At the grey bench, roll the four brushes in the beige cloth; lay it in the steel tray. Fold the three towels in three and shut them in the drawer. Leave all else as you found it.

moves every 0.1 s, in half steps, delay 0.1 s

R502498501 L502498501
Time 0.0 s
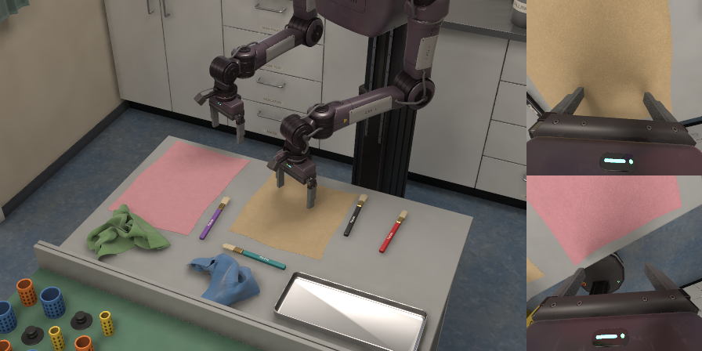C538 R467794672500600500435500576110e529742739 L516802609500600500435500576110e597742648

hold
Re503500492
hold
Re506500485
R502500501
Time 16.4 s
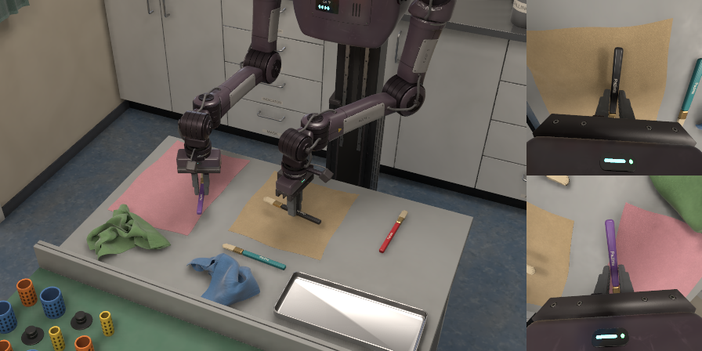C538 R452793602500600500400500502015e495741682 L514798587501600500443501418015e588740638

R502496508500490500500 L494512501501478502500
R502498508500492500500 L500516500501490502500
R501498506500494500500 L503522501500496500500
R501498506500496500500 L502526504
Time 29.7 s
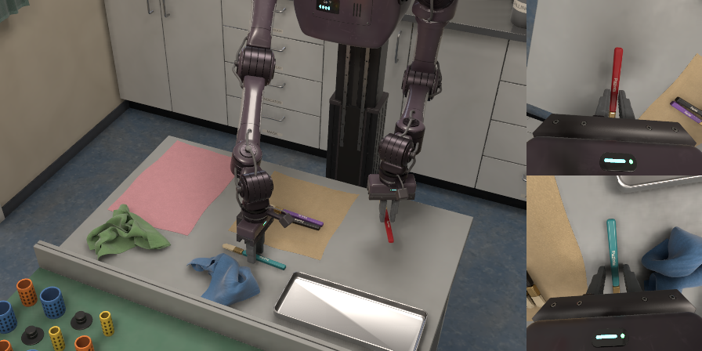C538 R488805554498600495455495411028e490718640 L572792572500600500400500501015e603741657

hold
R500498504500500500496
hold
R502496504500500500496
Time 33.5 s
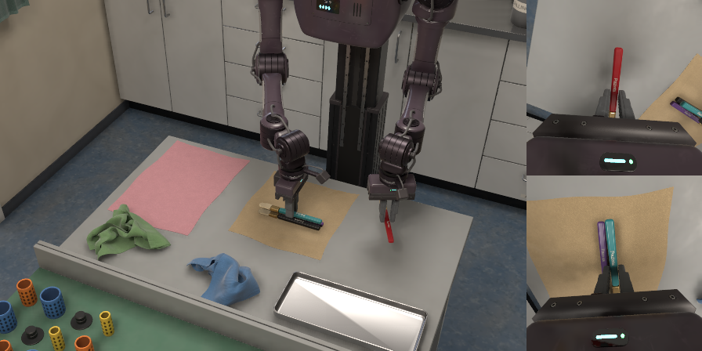C538 R512799587500600500458500409015e501739674 L572792572500600500400500501015e603741656

R498508501
R500506500
R501504502
hold
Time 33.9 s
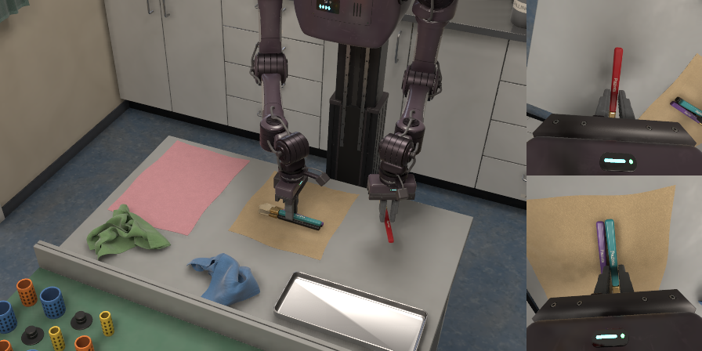C538 R512801587500600500458500409015e500739674 L572792572500600500400500501015e603741656

hold
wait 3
R500500504
hold
hold
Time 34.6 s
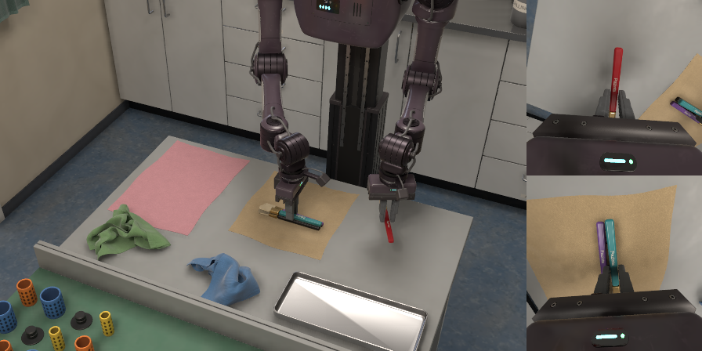C538 R512801587500600500458500409015e500739674 L572792572500600500400500501015e603741656

hold
R498498501498500501510
R498498501498500501509
hold
hold
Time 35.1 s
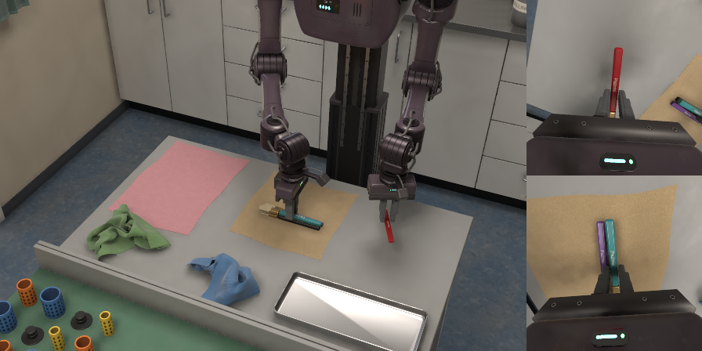C538 R512802587500600500458499409015e499739674 L572792572500600500400500501015e603741656

hold
hold
hold
hold
R499484503 L496496502500492500500
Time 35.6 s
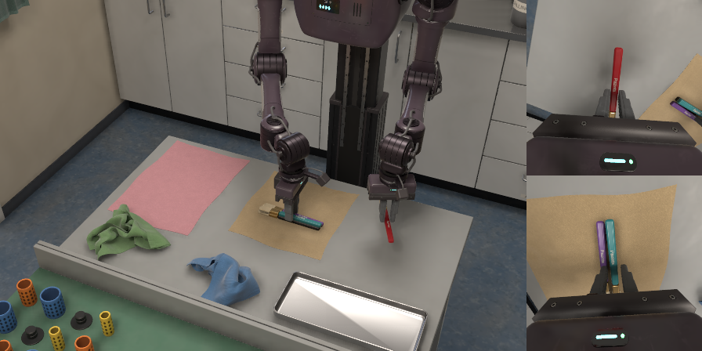C538 R512801587500600499458499409024e499739674 L572792572500600500400500501015e603741656

R499470503502500499503 L493496504500486500500
R499468503 L488498507499484498500
R496474505500500500504 L483498507499482498500
R485480506 L475498509500478500500
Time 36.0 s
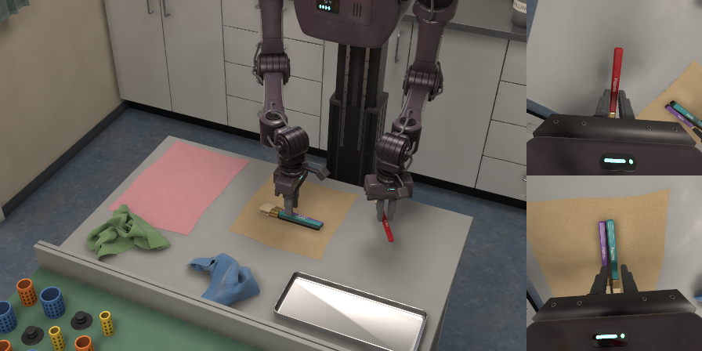C538 R512796587500600500458500409024e502739675 L570792572501600500400501490015e604741656

R472484511501500502503 L467498511501472502500
R456486515 L458498514500468500500
R443486518500500500500 L450498516498468501500
R434488518 L445500517498470501500
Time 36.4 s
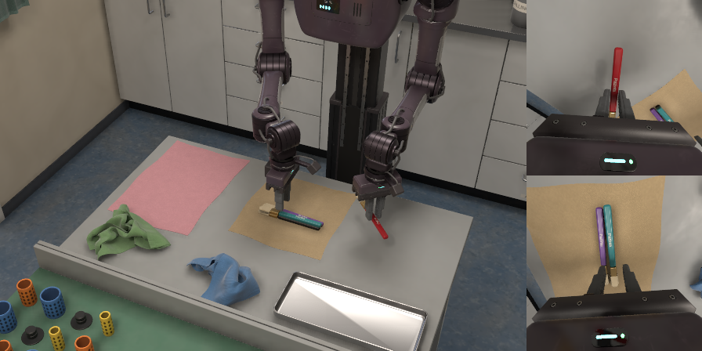C538 R505793589500600501458500409030e503740676 L562791574500600500405501469015e605741654

R429490521500500500504 L440500519500470500500
R426492523 L439498522500470500500
R427492520 L437498523500470500500
R429494516 L436500524500470500500
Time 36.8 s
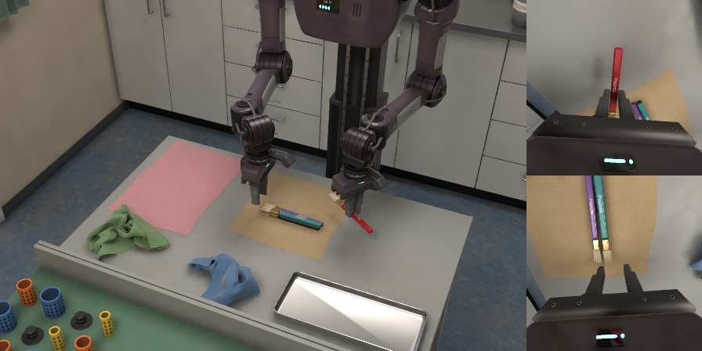C538 R489791594500600500458500409034e503740679 L549792578501600500415500448015e605742650

R431498515500500500503 L433500523500468500500
R425498517 L424500528499468503500
R420498517 L415502533499470503500
R422498516 L415506536500470500500
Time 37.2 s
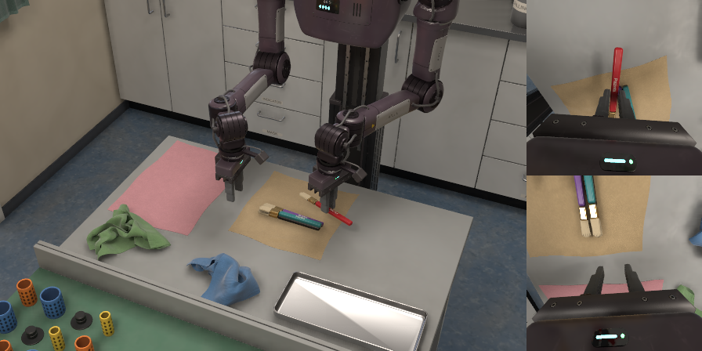C538 R473790597500600500458500409037e501740678 L533792584500600500430500429015e602742644

R425498514 L420508533500470500500
R437498510 L435508527498470501500
R454498507499500503503 L453508522499472503500
R471498502 L474512515501482502500
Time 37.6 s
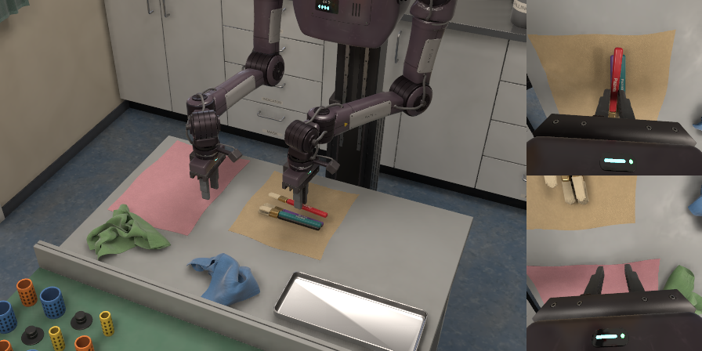C538 R459791599501600500458501409037e497739676 L518794590501600499445500416015e593741639

R487498501500500500500 L490514508
R496498500 L497508504
L501502502
hold
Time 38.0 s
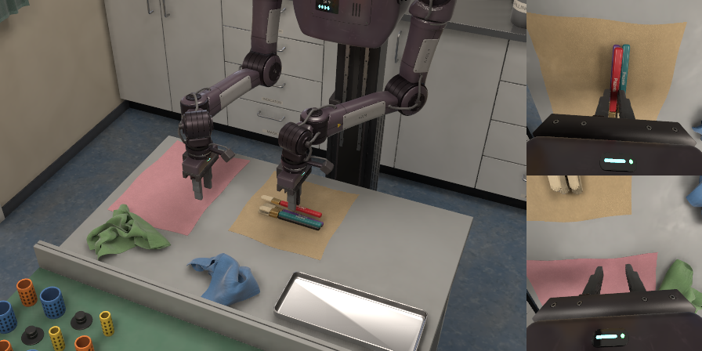C538 R454791599500600500458500409040e494739675 L514797592500600500452500412015e590740639

hold
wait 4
R504498503 L504498500500498500500
hold
L504498500
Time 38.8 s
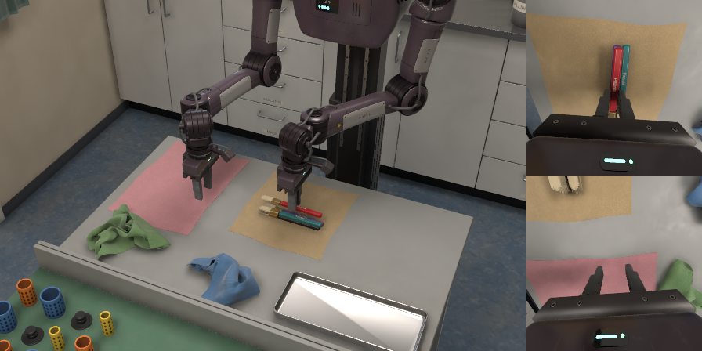C538 R454791599500600500458500409040e494739675 L514797591500600500453500412015e590740639

R503496501
hold
L501500502
L501504502
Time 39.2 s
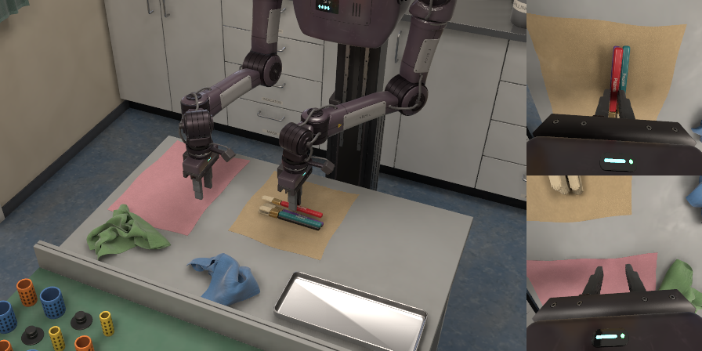C538 R454790599500600500458500409040e495739675 L515797591500600500453500412015e590740639

L501508502498502501500
L502510504
L502510504
hold
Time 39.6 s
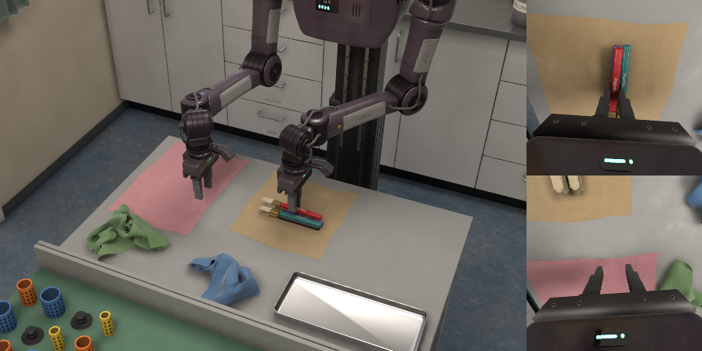C538 R454790599500600500458500409040e495739675 L514799592500600499452499412015e590740640

L503500501
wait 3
L503498501500500500510
L503498501500500500508
hold
hold
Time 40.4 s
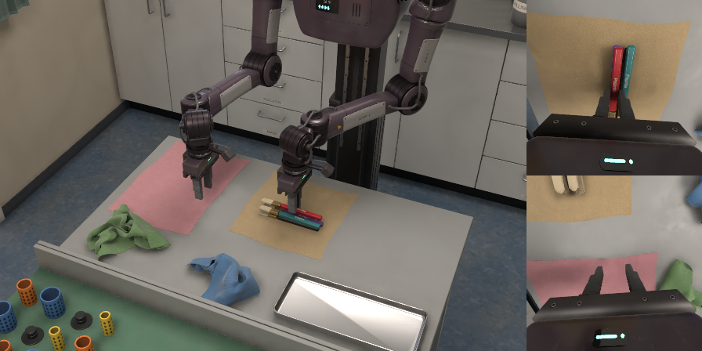C538 R454790599500600500458500409040e495739675 L514799592500600499452500412015e590740640

hold
hold
hold
hold
R504500500500500500497 L503478501501504502500
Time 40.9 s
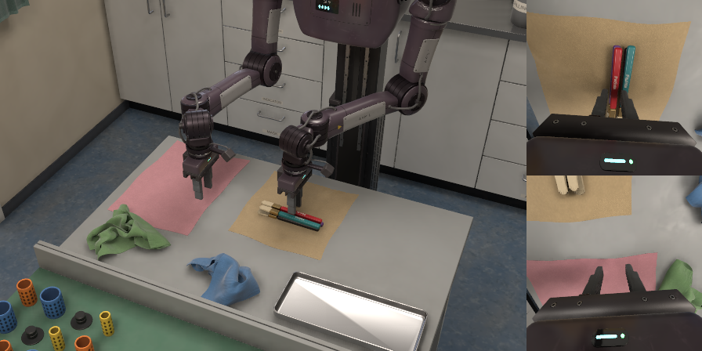C538 R454790599500600500458500409040e495739675 L514799591500600499452500412023e590740640

R506500499 L504460500501510502503
R506498499498500501500 L505466497500518500500
R506498499 L507482496500526500500
R506498499 L508490493500532500500
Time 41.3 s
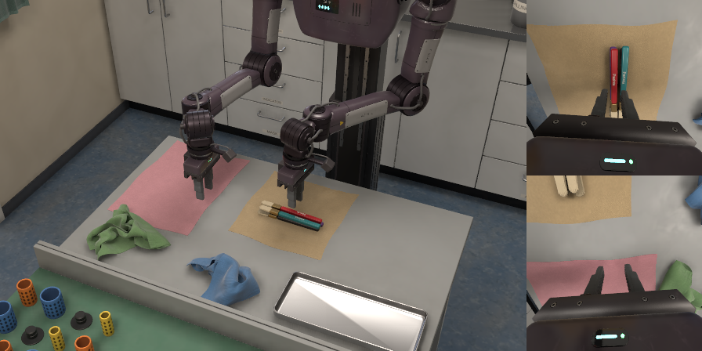C538 R455790599500600500458500409037e495739675 L515793591500600500443500418026e591740639

R507498496 L510494492500534500500
R507498496 L510494490500536500500
R508498498 L511496487500536500500
R508498498 L510496485500536500500
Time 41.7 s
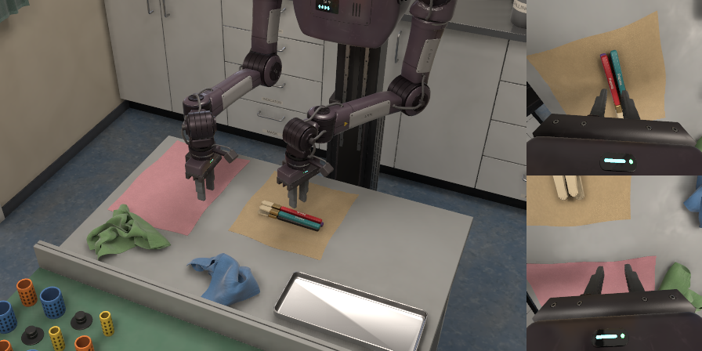C538 R456790598500600500458500409037e495739675 L517792589500600500424500435026e592741639

R509498495500500500497 L512496484500536500503
R509498495 L514496483500536500500
R509498495 L513496482500536500500
R509498495 L513496482500536500500
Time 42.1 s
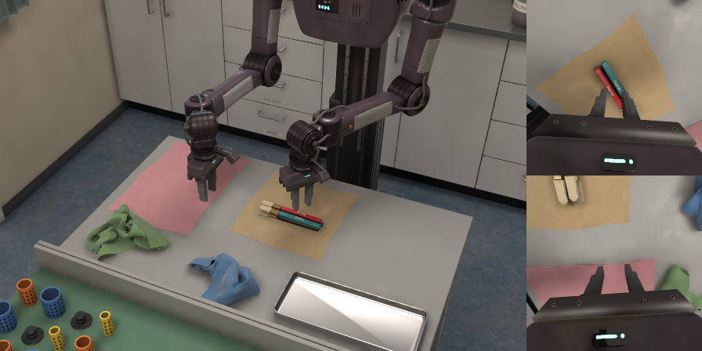C538 R457790597500600500458500409037e495739675 L519791585500600500411500455026e592741639

R509498495 L513496479500536500500
R511498494 L513498479500536500500
R511498494 L512498480500536500500
R511498494 L512496480500536500500
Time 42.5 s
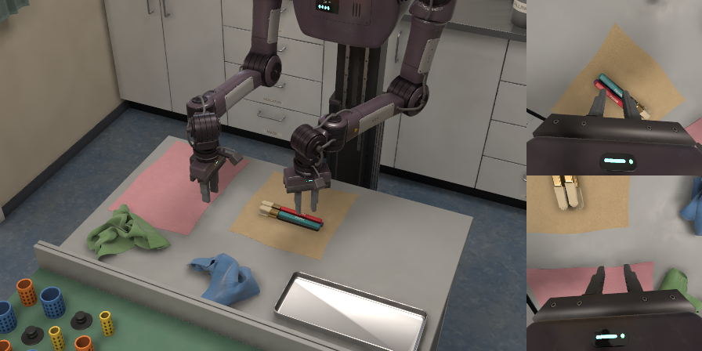C538 R459790595500600500458500409034e495739674 L521791580500600500401500485029e591740638

R511498494 L512496480500536500500
R511498494 L510498481500536500500
R511500494500500500497 L508498482500538500500
R511500494 L506498483498536501500
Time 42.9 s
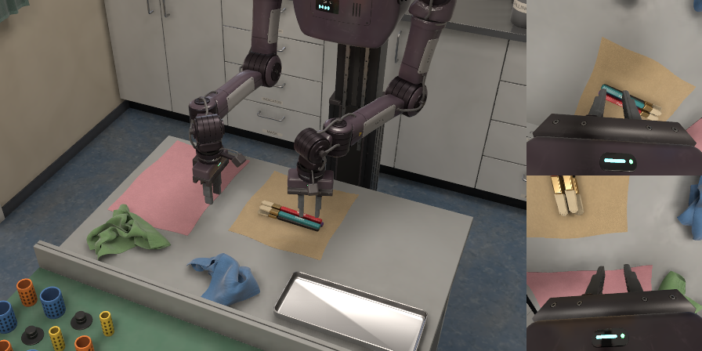C538 R461790593500600500458500409034e495739673 L523791575500600501401500513029e590740637

R511498494 L505498484498536501500
R512498493 L504500486500536500500
R512498493 L503500489500536500500
R512498493 L503498489500536500500
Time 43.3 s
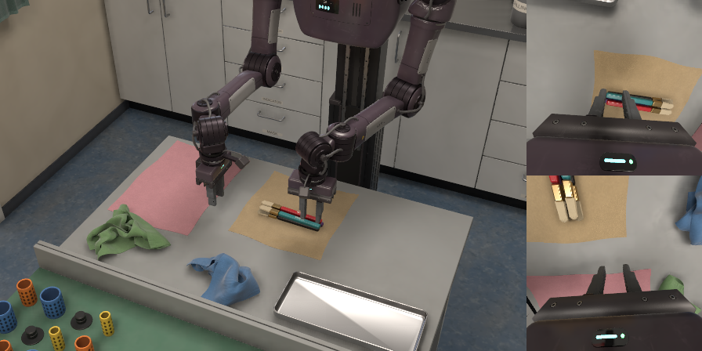C538 R463791592500600500458500409031e494738673 L524791572500600500408500540029e588739635

R516498491 L500498488500536500500
R518500490 L499500489500536500500
R518500490 L499500489500536500500
R519500489 L499500489500536500500
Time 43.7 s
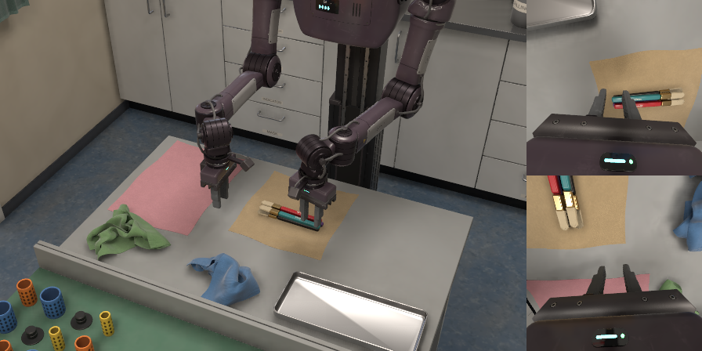C538 R466791589500600500458500409031e494738672 L524791569500600500423500564029e587739633

R521500488 L500500488499536503500
R524502489 L501502490501536502500e487492477
R524502489 L500502491500536500500
R523502487 L499502489500536500500
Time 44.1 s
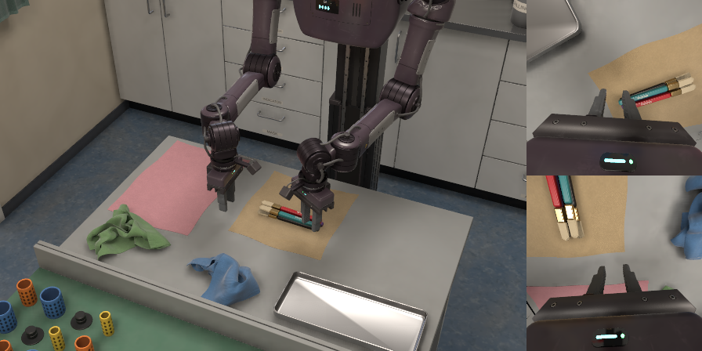C538 R471791587500600500458500409031e494738671 L523791566500600500444499583029e585737630

R521502488 L501502490500536500500
R521502488 L500502491500536500500
R521502488 L498504492500536500500
R521504488 L498504492498536501500
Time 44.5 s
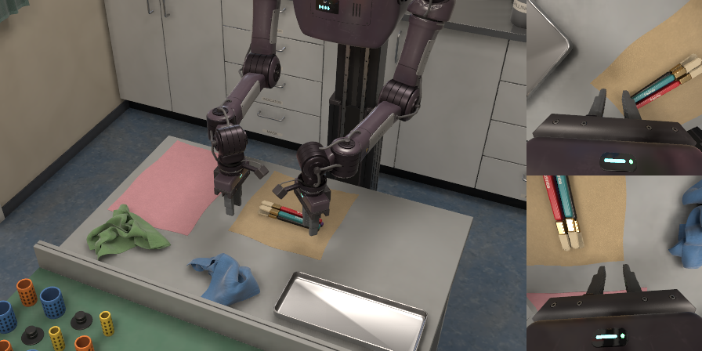C538 R475792583500600500458500409031e494737669 L523792564500600501469499595029e583736626

R519504489 L501504493498536501500
R517504493 L499504494500536500500
R515506494 L497504495500536500500
R512508493 L498506496500536500500
